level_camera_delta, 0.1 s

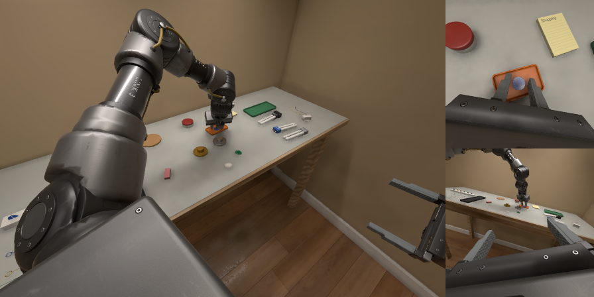R 364 352 216, -70 7 71, 63 -41 66, 110. L -28 463 701, -11 82 56, 98 0 19, 35. Camera 483, 0 65 76, 100 0 0

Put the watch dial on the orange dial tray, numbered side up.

R500500500 L500499500500500500507
